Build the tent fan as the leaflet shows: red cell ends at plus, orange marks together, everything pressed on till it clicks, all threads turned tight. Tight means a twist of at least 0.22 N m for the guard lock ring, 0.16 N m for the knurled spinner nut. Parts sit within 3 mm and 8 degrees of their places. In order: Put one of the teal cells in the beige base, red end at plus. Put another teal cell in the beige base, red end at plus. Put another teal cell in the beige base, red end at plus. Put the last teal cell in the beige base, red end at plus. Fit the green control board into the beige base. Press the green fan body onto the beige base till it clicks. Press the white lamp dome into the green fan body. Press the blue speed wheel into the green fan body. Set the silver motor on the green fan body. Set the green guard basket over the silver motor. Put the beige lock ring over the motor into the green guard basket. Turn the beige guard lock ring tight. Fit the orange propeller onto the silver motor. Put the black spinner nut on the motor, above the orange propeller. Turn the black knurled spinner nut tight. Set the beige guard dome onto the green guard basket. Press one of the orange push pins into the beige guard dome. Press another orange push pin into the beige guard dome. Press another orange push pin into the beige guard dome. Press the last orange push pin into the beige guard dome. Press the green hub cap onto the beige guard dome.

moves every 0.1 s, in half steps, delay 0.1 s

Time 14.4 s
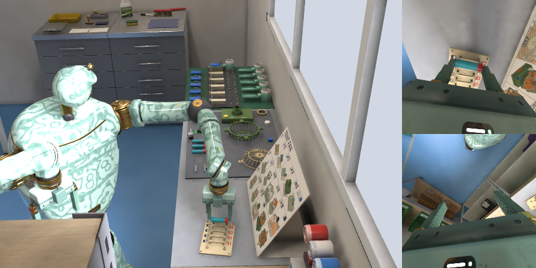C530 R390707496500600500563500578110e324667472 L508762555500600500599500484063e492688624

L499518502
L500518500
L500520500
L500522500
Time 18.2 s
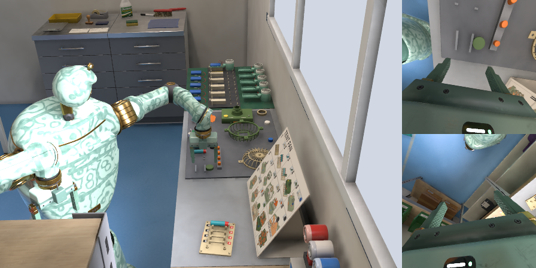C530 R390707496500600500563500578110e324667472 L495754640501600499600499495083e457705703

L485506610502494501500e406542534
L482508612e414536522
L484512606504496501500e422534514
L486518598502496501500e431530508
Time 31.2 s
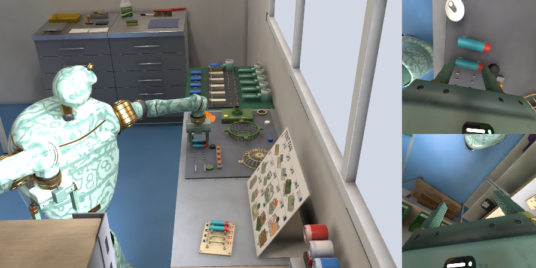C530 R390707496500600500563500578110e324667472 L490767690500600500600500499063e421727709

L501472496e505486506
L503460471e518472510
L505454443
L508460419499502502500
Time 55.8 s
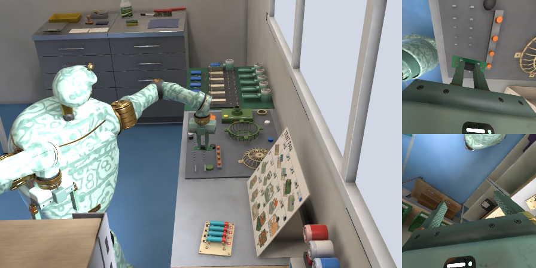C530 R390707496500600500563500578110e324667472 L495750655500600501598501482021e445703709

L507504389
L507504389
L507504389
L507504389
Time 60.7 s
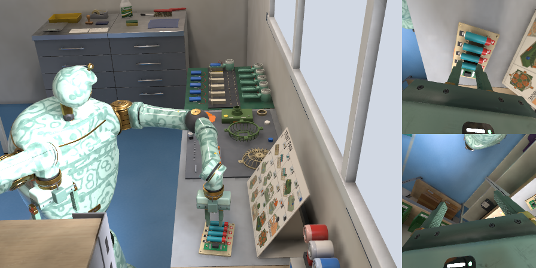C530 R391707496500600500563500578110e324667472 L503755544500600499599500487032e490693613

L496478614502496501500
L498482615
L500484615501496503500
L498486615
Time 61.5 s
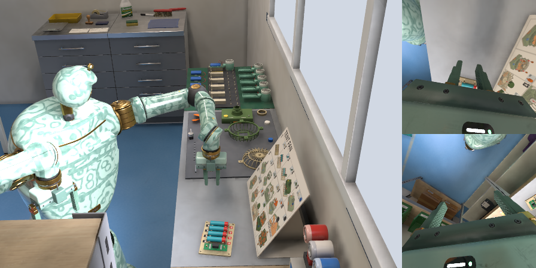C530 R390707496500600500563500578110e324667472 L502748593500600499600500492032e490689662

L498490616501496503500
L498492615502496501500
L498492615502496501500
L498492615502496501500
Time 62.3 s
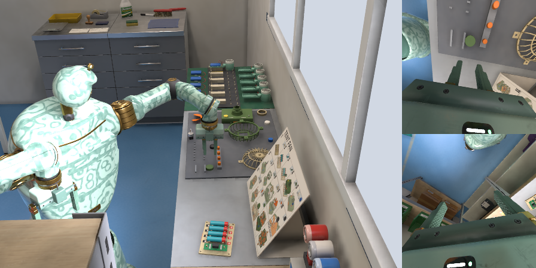C530 R390707496500600500563500578110e324667472 L501745640499600499600501497032e463698699

L500498535e478510516
Le492502506
hold
hold
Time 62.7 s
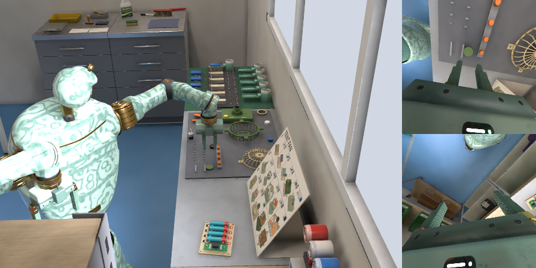C530 R390707496500600500563500578110e324667472 L501745647499600499600501498032e457700703

hold
hold
B500502499
B498510496
L499500502 B497520491
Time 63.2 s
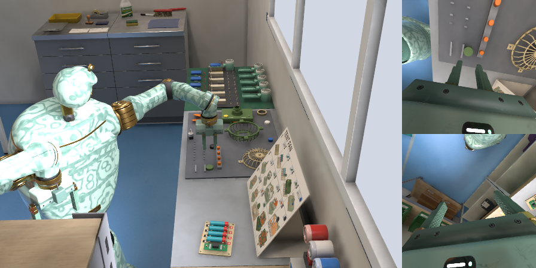C530 R390707496500600500563500578110e324667473 L501745646499600500600501498032e458700703

B495530487
B494538484
B494543482
B494545481
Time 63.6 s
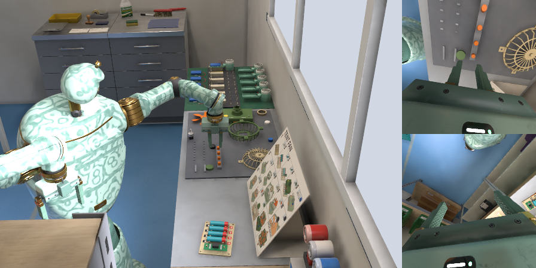C530 R393707506500600500565500576110e325667484 L509745652499600500600501494032e467700710

B493546481
B493543482
B494538484
B496530487
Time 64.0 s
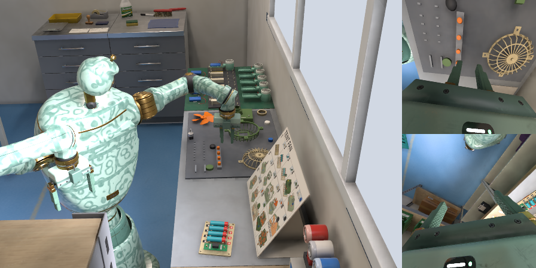C530 R397707521500600500570500572110e329667503 L522745660499600500599501488032e483700720

B497521491
B498510496
hold
hold
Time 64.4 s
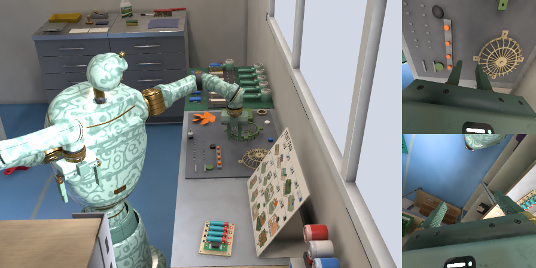C530 R400707528500600500572500570110e331667512 L528745664499600500599501486032e491700725

hold
hold
hold
hold
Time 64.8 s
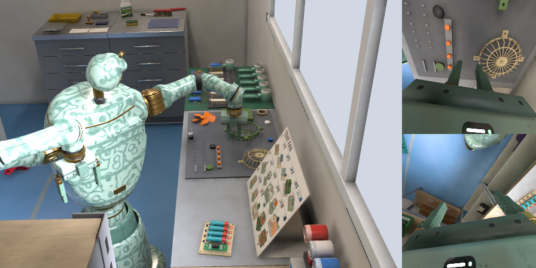C530 R400707528500600500572500570110e331667512 L528745664499600500599501486032e491700725

L499498514
L502500533
L507500560500498500500
L509500585500496500500
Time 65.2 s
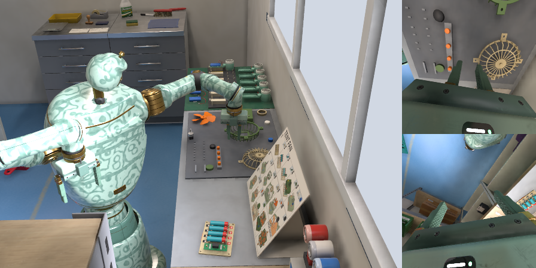C530 R400707528500600500572500570110e331667512 L528745667499600500599501486032e489701727

L510500601e441524536
L511500608500498500500e442526530
L513500610502496500500e449522523
L513500610e456516519
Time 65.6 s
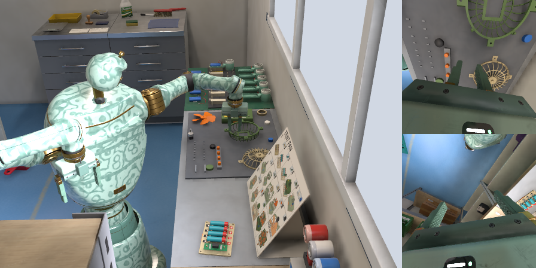C530 R400707528500600500572500570110e331667512 L530745687499600499599501488032e477705734

L513500610502496498500e459518515
L512500612e468518510
L512500612502496500500e477518506
L513500610
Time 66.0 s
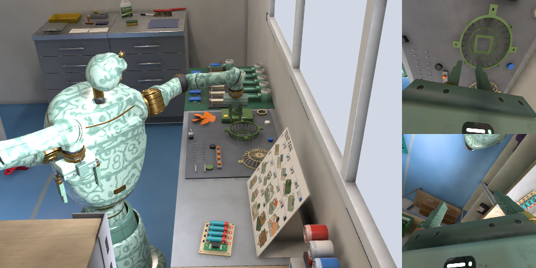C530 R400707528500600500572500570110e331667512 L533745711500600499600500490032e468709737

L513500610502496500500e491504503
L513500610502496498500
L514500612
L515502610502498498500
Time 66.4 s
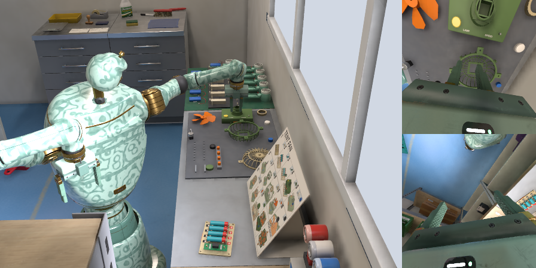C530 R400707528500600500572500570110e331667512 L536745735499600499600501493032e467711737

L514508602502496498500
L510516591
L507522560
L505522529e514516490
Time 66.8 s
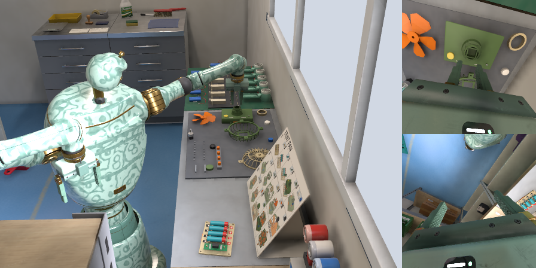C530 R400707528500600500572500570110e331667512 L538748757500600499600500495032e472712735

L504512509e507514493
L502504502
hold
hold
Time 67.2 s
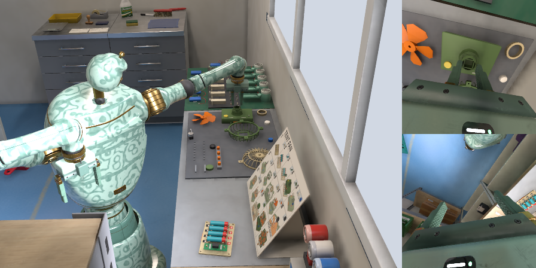C530 R400707528500600500572500570110e331667512 L539751761500600500600500495032e474714734

L500498500500500500524
hold
hold
hold
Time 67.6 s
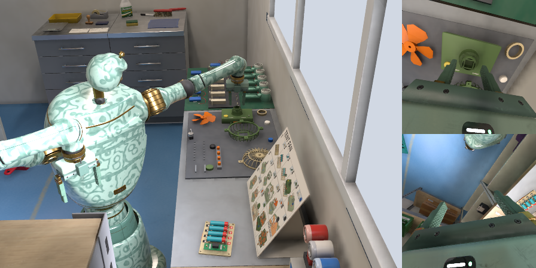C530 R400707528500600500572500570110e331667512 L539751761500600500600500495056e474714734

L500502498
L501512496
L501522494
L501528496
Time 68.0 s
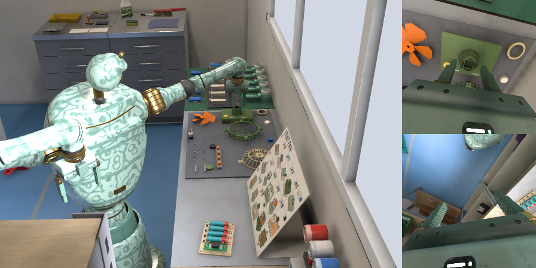C530 R400707528500600500572500570110e331667512 L539753760500600500600500495056e474715734

L500526498500502500500
L498516500
L498504500500500500500
hold
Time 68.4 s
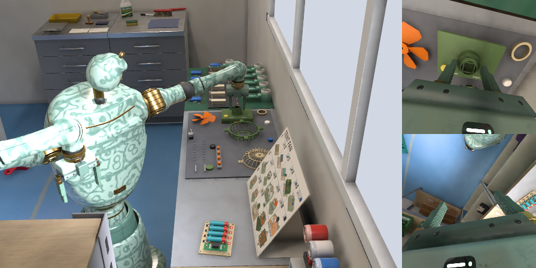C530 R400707528500600500572500570110e331667512 L539757760500600500600500494056e473717733

hold
L500500502500500500460
L500500502500500500460
L500500500500500500460
L500498500500500500490
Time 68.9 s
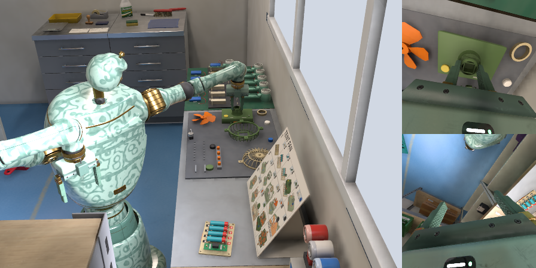C530 R400707528500600500572500570110e331667512 L539757760500600500600500495037e473717733

L500496500500500500490
L500486500500500500490
L498470498
L497444493
L497422485500504500500
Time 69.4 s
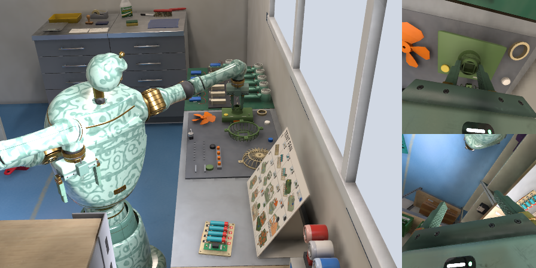C530 R400707528500600500572500570110e331667512 L539754760500600500600500495037e473716734

Re498500500 L490426455500512500500e478454518
L479446423500520500500e455454524
L472466406498522502500
L471480399498522502500
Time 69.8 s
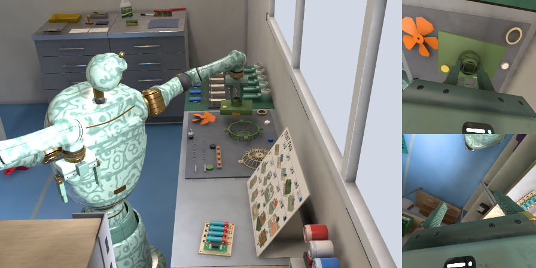C530 R400707528500600500572500570110e331667512 L537740751501600501599500486037e468706737

L472490395498524502500
L470496393498524502500e485490505
L470498393498524502500e491496503
L472498395498524500500e500496500
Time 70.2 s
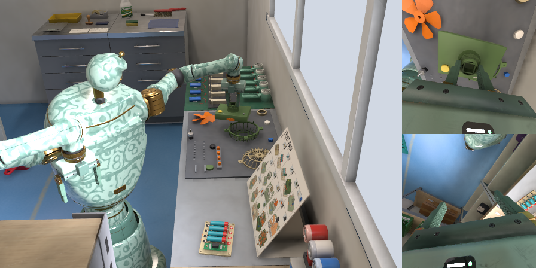C530 R400707528500600500572500570110e331667512 L531737728500600501595500469037e462702740

L472500395498524500500e506492499
L472500393498524502500e519492495
L474502394498524502500
L477502392498522502500
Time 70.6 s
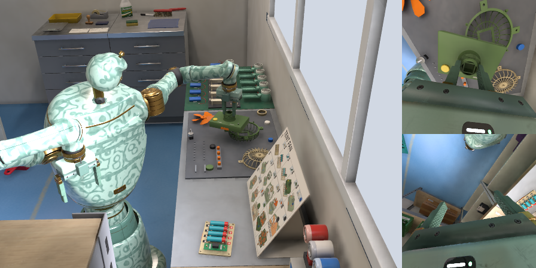C530 R400707528500600500572500570110e331667512 L525737706500600501588500453037e464701739

L477500392498522500500
L476500394498524500500e557496476
L477502392498524500500
L477502392498524500500
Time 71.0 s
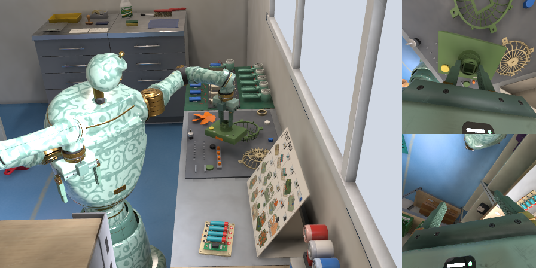C530 R400707528500600500572500570110e331667512 L520737683500600501579501439037e474698736

L477502392498524502500
L479502393498524502500
L481502393498524500500
L481502393498524500500
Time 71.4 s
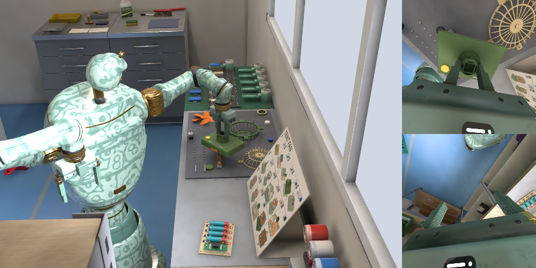C530 R400707528500600500572500570110e331667512 L515738660499600501567501426037e490696726

L479502393498522500500
L481502391498522500500
L481502391498524500500e565494398
L483502391498524500500
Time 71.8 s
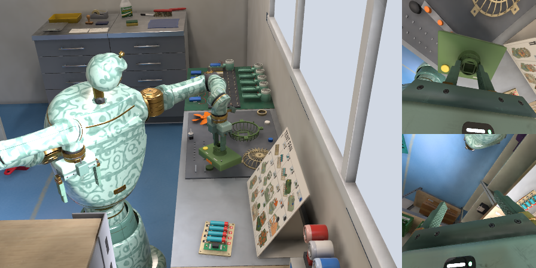C530 R400707528500600500572500570110e331667512 L511739637500600501553501415037e507695708

L483502391498524500500
L483504391498524500500
L483504391498524500500
L483502391498522500500
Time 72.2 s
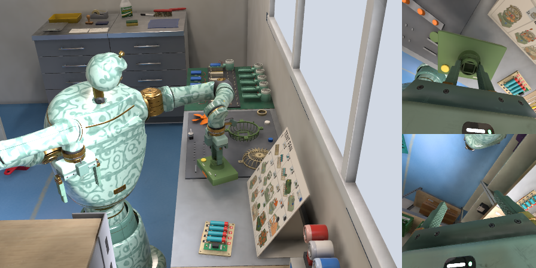C530 R400707528500600500572500570110e331667512 L507740614499600501537501407037e518695684

L485502392498522498500
L485504392498524498500
L485506392498524500500
L487504392496524499500
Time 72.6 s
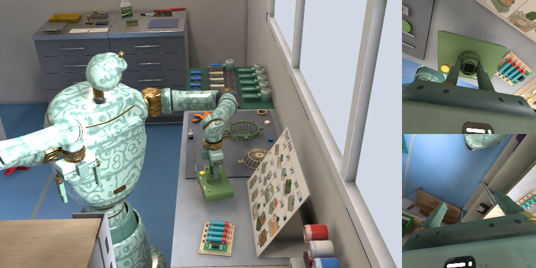C530 R400707528500600500572500570110e331667512 L504741591500600501520501402037e520696660

L487504392496522499500
L487504390498522498500
L489506390498524498500
L489506392498524498500
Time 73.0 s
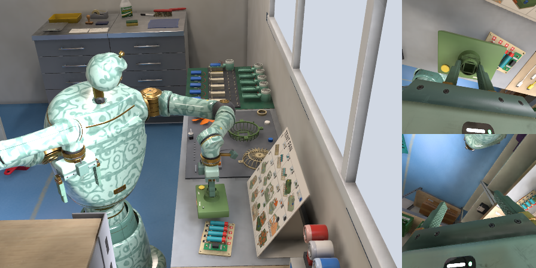C530 R400707528500600500572500570110e331667512 L501743567499600501503501400037e515698637

L489510401498522498500
L491514413496520497500
L494516442496512497500
L499516471498506498500
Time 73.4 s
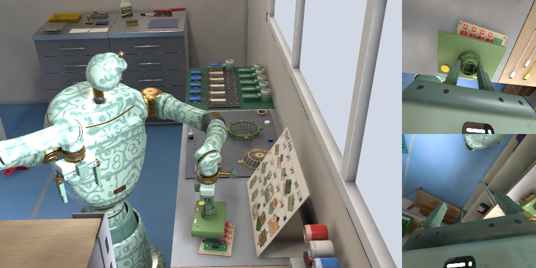C530 R400707528500600500572500570110e331667512 L498746546499600501487501401037e504701617

L502510488
L501504496
hold
L500498500
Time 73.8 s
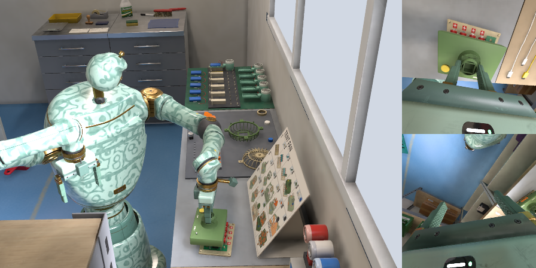C530 R400707528500600500572500570110e331667512 L498748542500600500484500401037e501702614

hold
hold
L512500500
L525502498
L529506497500500498500
